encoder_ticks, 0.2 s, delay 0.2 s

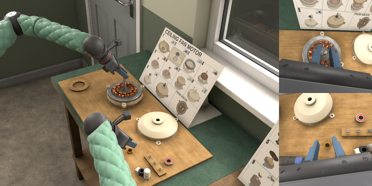R joints 102 58 -99 138 -124 73 74, 654 -176 72, 63 12 -77, 20 -98 0, 37. L joints 101 48 -92 117 -113 71 60, 804 142 144, 61 -14 -78, -22 -97 0, 22. Torso joints 456. Base. Camera 259 -941 936, 40 70 -60, 87 -50 0
3208,2712,923,3614,640,2876,2895,37,3203,2597,1005,3374,757,2859,2735,22,456,0,0,2048

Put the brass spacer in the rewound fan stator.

3208,2712,923,3614,640,2876,2895,37,3228,2680,1018,3404,796,2843,2661,50,456,0,0,2048
